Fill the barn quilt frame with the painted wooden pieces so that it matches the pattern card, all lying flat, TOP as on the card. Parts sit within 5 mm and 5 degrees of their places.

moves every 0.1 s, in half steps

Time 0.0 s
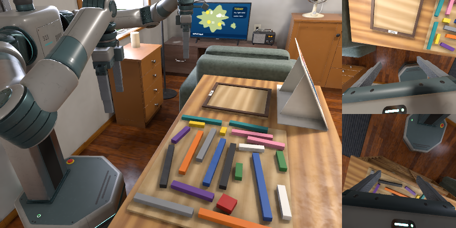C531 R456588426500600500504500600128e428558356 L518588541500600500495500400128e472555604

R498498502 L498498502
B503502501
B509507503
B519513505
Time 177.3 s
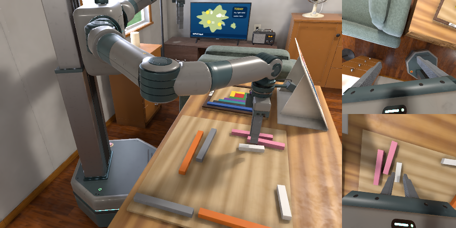C531 R572632430499600499478499402030e494560399 L515577645500600500507500400128e466538707

R498490502500498498500
R498488502
R498490500
R498492500502498500500
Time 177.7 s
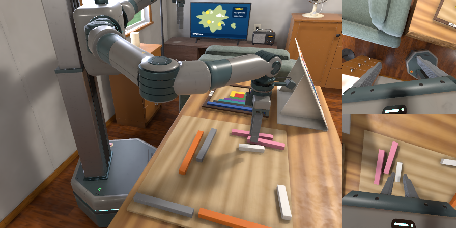C531 R572631431500600499479499402030e493559399 L515577645500600500507500400128e466538707

hold
hold
hold
R498524502498498500500
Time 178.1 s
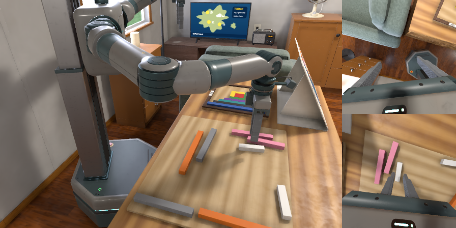C531 R572630431500600500480500402030e493559399 L515577645500600500507500400128e466538707

R498548504
R498558504
R500550504
R500536502
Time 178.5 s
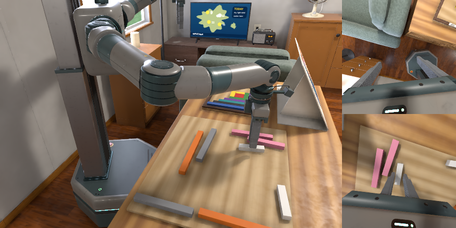C531 R572639431500600499480499402030e494562400 L515577645500600500507500400128e466538707

R498526502
R498514500
hold
hold
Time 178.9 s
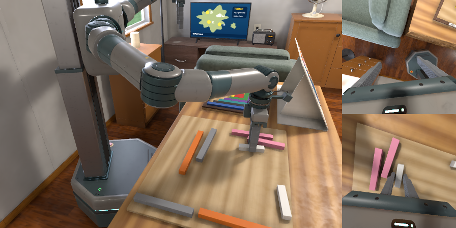C531 R572642431500600499480499402030e494564400 L515577645500600500507500400128e466538707

R498498500500500500489
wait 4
R498498500500500500497
hold
hold
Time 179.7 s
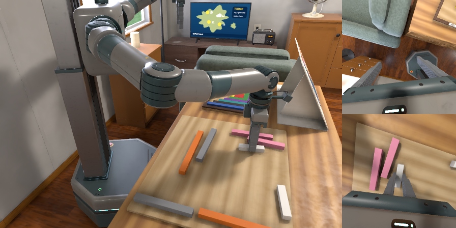C531 R572643431500600500480499402021e494564400 L515577645500600500507500400128e466538707

R498462500e502482500
R500426504e500468498
R503400526500502498500
R505404554
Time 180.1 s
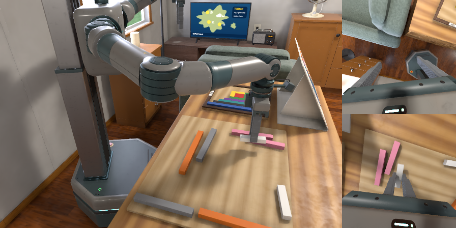C531 R573631433500600500480500402021e494559399 L515577645500600500507500400128e466538707

R512424583500504500500
R515446605500504500500
R518466619500506500500
R519478627502506500500
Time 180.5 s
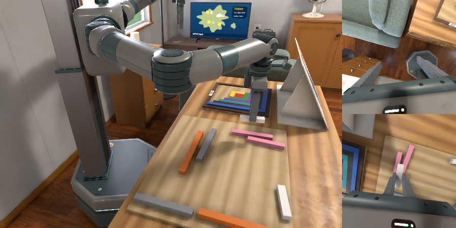C531 R576622451501600499477500403021e502556405 L515577645500600500507500400128e466538707

R519486631502506500500
R519492633e574494568
R519496633500504500500
R519498633500506500500
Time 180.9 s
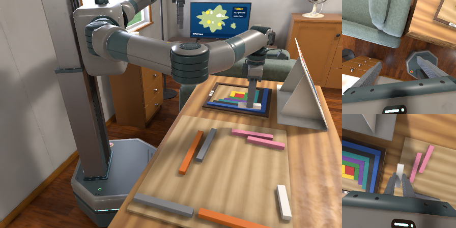C531 R579621475500600500474500403021e514556416 L515577645500600500507500400128e466538707

R519500633500506500500
R521498633502506500500
R521498631502506500500
R519498631
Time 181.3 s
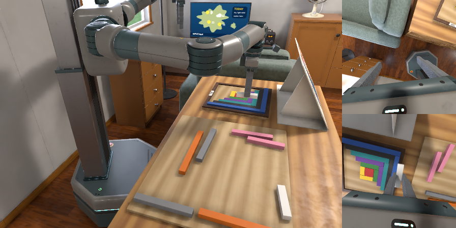C531 R583621498500600500471500404021e526556431 L515577645500600500507500400128e466538707

R519498631500504498500
R519498633500506498500
R519500631
R519500631502506498500
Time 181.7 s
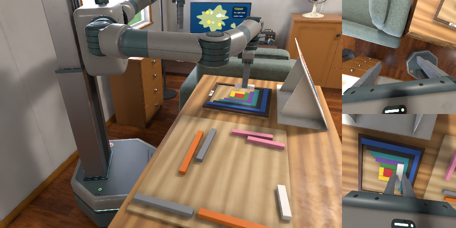C531 R586621521500600499468500405021e535556450 L515577645500600500507500400128e466538707

R519504627502506498500
R518504619
R515506605500506500500
R513506587
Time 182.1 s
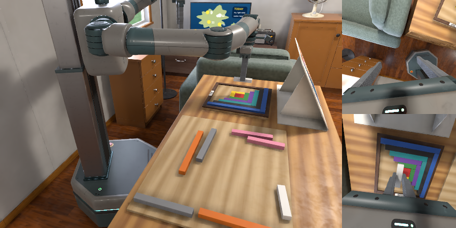C531 R589622542500600500464500407021e541557469 L515577645500600500507500400128e466538707

R507504564500504498500
R504502542
R501500522502502498500
R500500508
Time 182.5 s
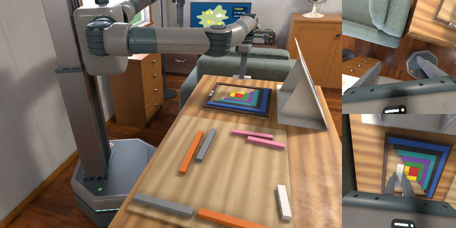C531 R590623549500600500463500407021e542557478 L515577645500600500507500400128e466538707

hold
hold
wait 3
R498498496
hold
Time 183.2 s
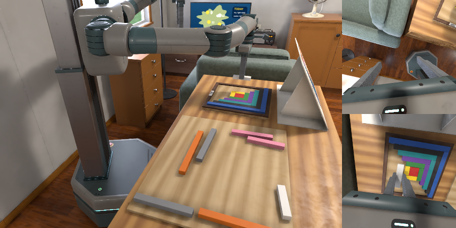C531 R590623549500600500463500407021e542557478 L515577645500600500507500400128e466538707

hold
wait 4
R498534496
R498568496500500502500
R498590496
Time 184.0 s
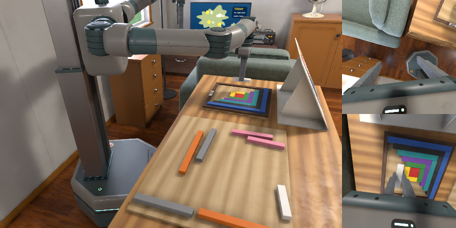C531 R590628549500600500463500407021e542560478 L515577645500600500507500400128e466538707

R498580498
R500560498
R500540498
R502520496
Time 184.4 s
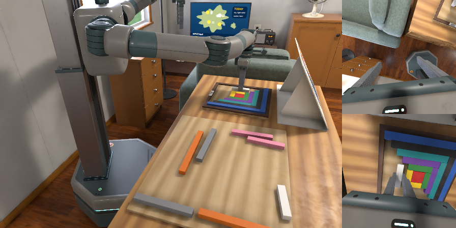C531 R591640549499600500463500407021e541567479 L515577645500600500507500400128e466538707

R504510496
R504504496
R504500496
hold
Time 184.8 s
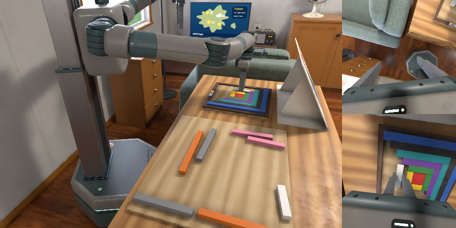C531 R591642548499600500463500407021e541568479 L515577645500600500507500400128e466538707

hold
hold
R498498498500500498505
hold
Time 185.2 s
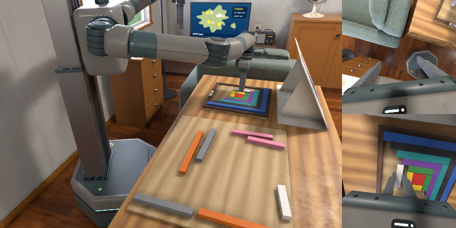C531 R592642548500600500463500407026e541568479 L515577645500600500507500400128e466538707

R498498498498500500500
R500494500486500507500
R500490500471500512500
R498490502461500514500
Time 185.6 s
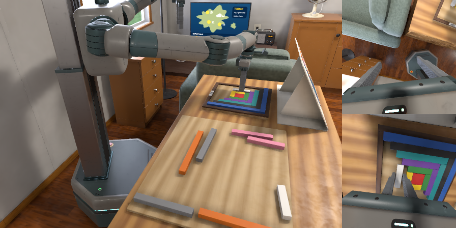C531 R592641548497600493463492407026e542567486 L515577645500600500507500400128e466538707

R494490498461500514500
R491490488472500509500
R487492477
R489496473
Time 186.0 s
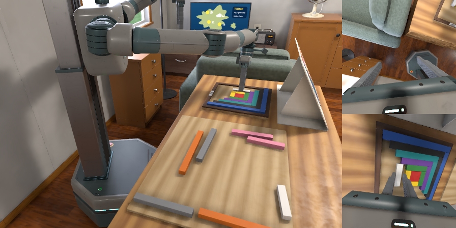C531 R591640548490597476464474410026e541565500 L515577645500600500507500400128e466538707

R491498478
R493500488
hold
R498498500
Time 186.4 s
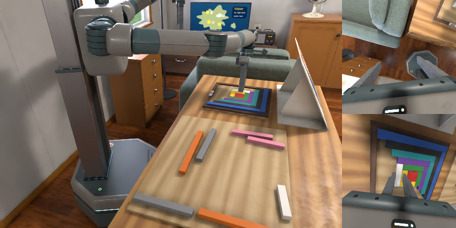C531 R590640545491596475464473411026e542565496 L515577645500600500507500400128e466538707

R500494506
R500476506506496500500
R500458496510492497500
R498446460514482499500
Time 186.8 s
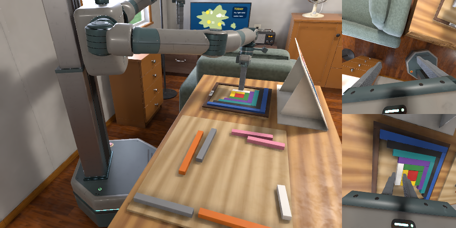C531 R590637546491597477466475409026e542563495 L515577645500600500507500400128e466538707

R494448418516474499504
R492458386518468501500
R489470370518464501500
R487480366516464501500
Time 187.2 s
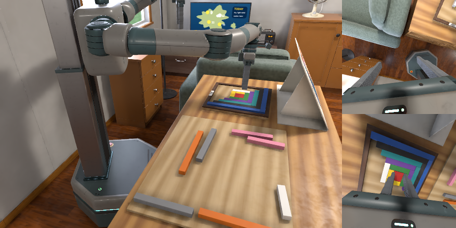C531 R590630532495599484480483403030e541559471 L515577645500600500507500400128e466538707

R487486366516464499500
R487492366516464499500
R487496364516464499500
R489498364514464497500
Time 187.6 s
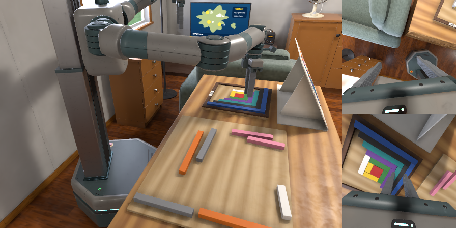C531 R588628506498600494505494400030e533559445 L515577645500600500507500400128e465538707

R489498364514464497500
R487500362508464498500
R487500362504464500500
R487498362500464500500
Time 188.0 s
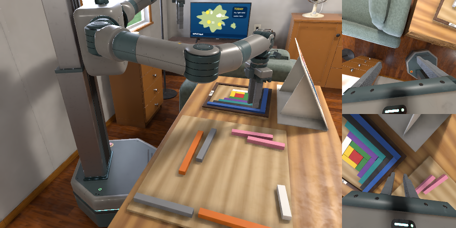C531 R586628482501600500526500404030e522560426 L515577645500600500507500400128e466538707

R487498360500464500500
R487498360500466500500
R487498360500464500500
R487498362500464500500e445492447
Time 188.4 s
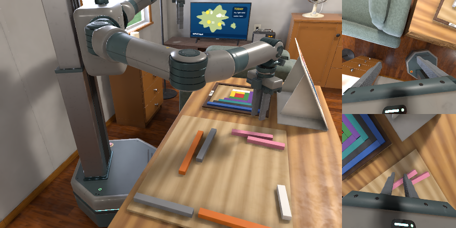C531 R585628458501600501546500411030e511560414 L515577645500600500507500400128e466538707

R487498360500464500500
R487498360498464500500
R487498362498464500500
R485498363498464500500
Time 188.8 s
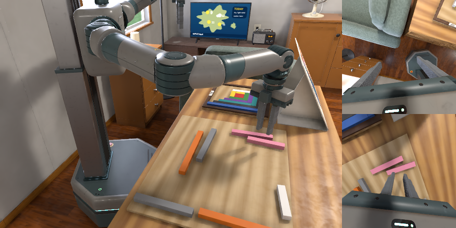C531 R583628437500600501562500422030e502559405 L515577645500600500507500400128e466539707

R485498363500464500500
R485498363500464500500
R487498362500464500500
R487498362498464500500
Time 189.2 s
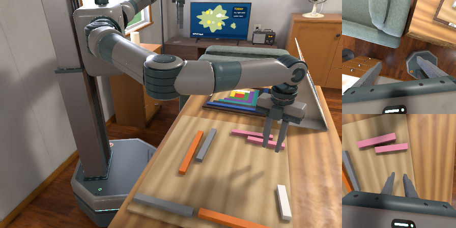C531 R581628410500600501580501439030e496559401 L515577645500600500507500400128e466539707

R487500362498464498500
R487502366498464498500
R488504374498464498500
R490504390498462500500
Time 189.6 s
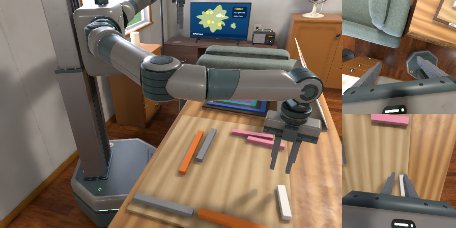C531 R579629386500600502591500458030e495559400 L515577645500600500507500400128e466539707

R491506408498464500500
R493504432498470500500
R494502454496480500500
R497500476496488500500
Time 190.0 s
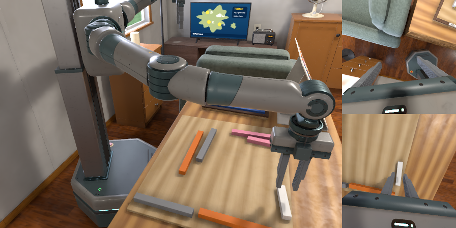C531 R578630374500600502597501474030e499560403 L515577645500600500507500400128e466539707

hold
hold
hold
hold
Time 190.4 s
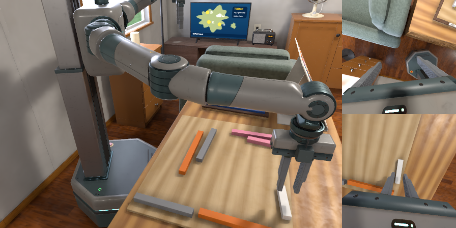C531 R578630371500600500598500478030e499560403 L515577645500600500507500400128e466539707

hold
R498496504
hold
R498496504
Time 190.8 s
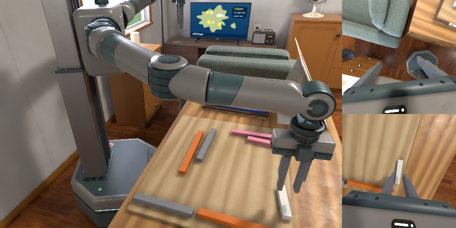C531 R578630372500600500597500478030e499560403 L515577645500600500507500400128e466539707

hold
hold
R498524502500500498500e504504504 Le500494502
R496548502
R496556502
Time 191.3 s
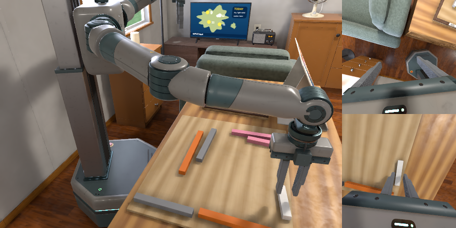C531 R578635372500600500597500478030e499560403 L515577645500600500507500400128e466538707

R496548500
R498534500
R498524502
R498514502
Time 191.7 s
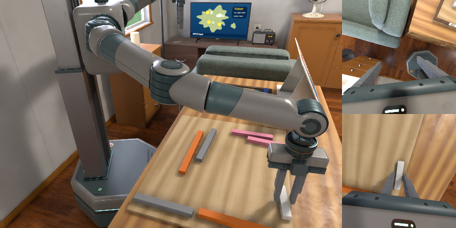C531 R578642372500600500597500478030e500563404 L515577645500600500507500400128e466538707

hold
hold
R498496502500500500488
hold
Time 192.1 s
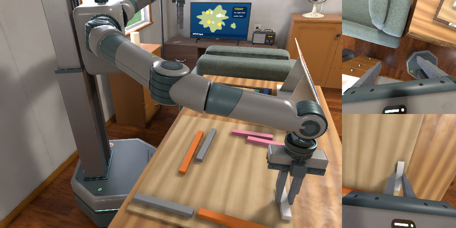C531 R578643372500600500597500478021e500564404 L515577645500600500507500400128e466538708

hold
hold
R498460500
R498424504
R497400526
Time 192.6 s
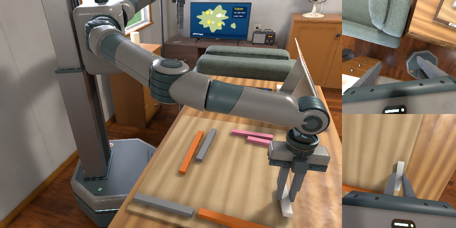C531 R578637372500600500597500478021e499562403 L515577645500600500507500400128e466538707

R495404556500502500500
R492424587
R494444610500504500500
R492464625
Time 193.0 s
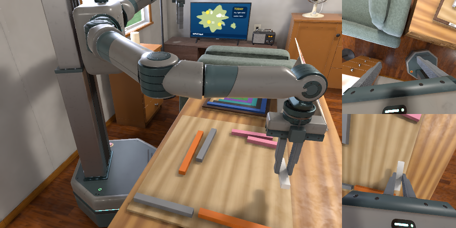C531 R578624384501600500597499477021e493556399 L515577645500600500507500400128e466538707

R493476635502504500500
R493488639502504502500
R493494643502504502500
R493498643
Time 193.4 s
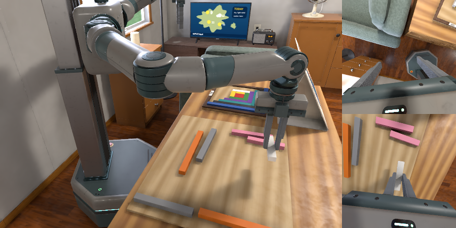C531 R577621407500600499597499474021e492556398 L515577645500600500507500400128e466538707

R493498643502504500500e523502515
R491500643e533496520
R491500643502504500500e539498526
R493498643
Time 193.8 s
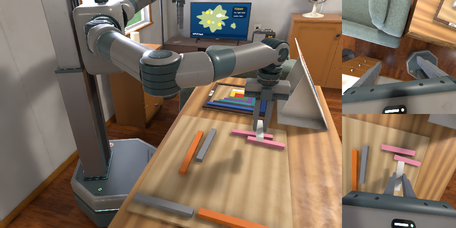C531 R575621429501600499596499472021e496555400 L515577645500600500507500400128e466538707

R493498641502504502500
R493498641
R491500639502504500500
R491498639
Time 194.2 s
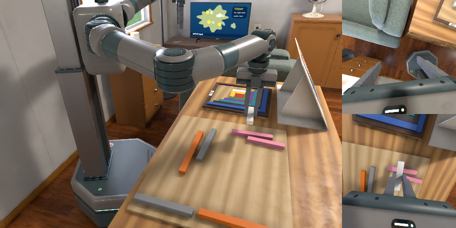C531 R574621456500600499595500470021e504556407 L515577645500600500507500400128e466538707

R491498639502504500500
R493498639e568500567
R493498639502504500500
R493498639
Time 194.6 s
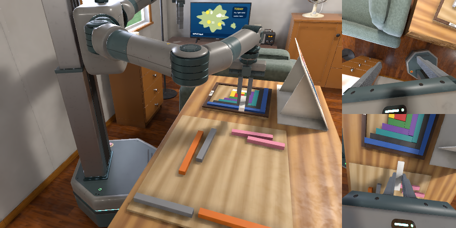C531 R573621477500600500595500468021e515557418 L515577645500600500507500400128e466538707

R491498639502504500500
R491498639
R493498639500504500500
R493500639
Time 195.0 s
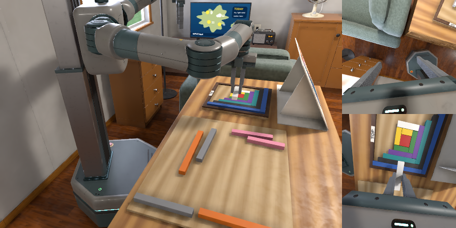C531 R572621505500600500594500466021e526558433 L515577645500600500507500400128e466538707

R493502637500504500500
R491504633e549500604
R492504625
R494504610502502500500
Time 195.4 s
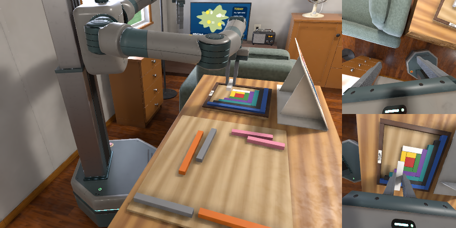C531 R571622528500600499593500464021e535558451 L515577645500600500507500400128e466538707

R495504592502504498500
R496504568
R496504544
R497502522
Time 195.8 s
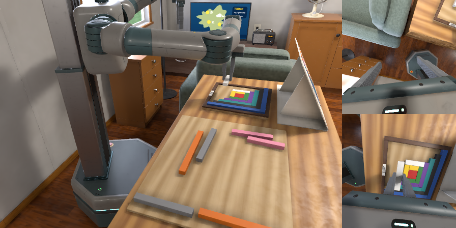C531 R570623542500600500593500463021e539558462 L515577645500600500507500400128e466538707

hold
hold
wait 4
R498498496
hold
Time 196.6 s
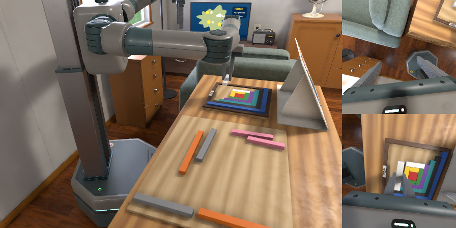C531 R570623543500600500593500463021e539558463 L515577645500600500507500400128e465538708

R498498496
hold
hold
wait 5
R500534498500500502500
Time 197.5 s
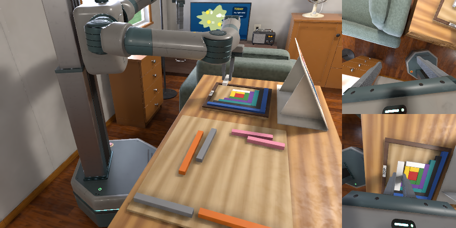C531 R570623543500600500593500463021e539558463 L515577645500600500507500400128e466538708

R502570498
R502592498
R502584498
R498560498
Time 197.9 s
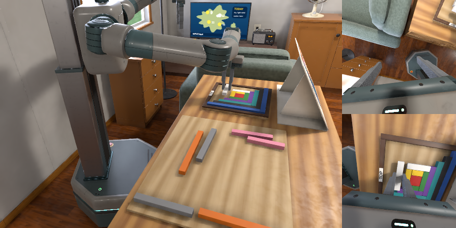C531 R570636543499600500593501463021e539566464 L515577645500600500507500400128e466538708

R496540496
R496520494
R498510492
R498504492
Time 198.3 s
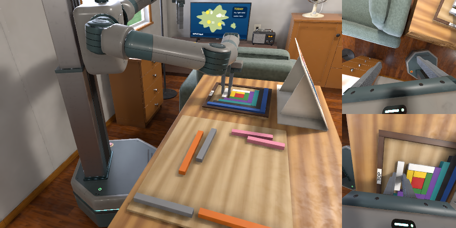C531 R570642542499600500593500463021e538569463 L515577645500600500507500400128e465538708

hold
hold
R498500496
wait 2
R498500498500502500505
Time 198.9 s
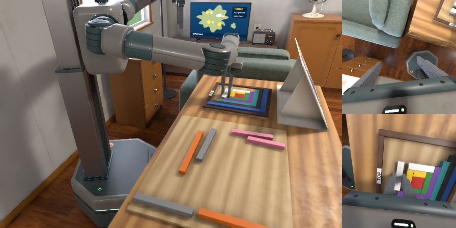C531 R570642542500600500593500463021e538569463 L515577645500600500507500400128e466538708

hold
hold
hold
R498494498498500492500
R496490498491500476500
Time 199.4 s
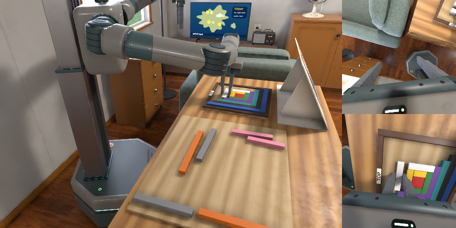C531 R570642542500600500593499462026e538569463 L515577645500600500507500400128e466538707

R496488496486500465500
R496488496484500461500
R504492494486500467500
R515494489
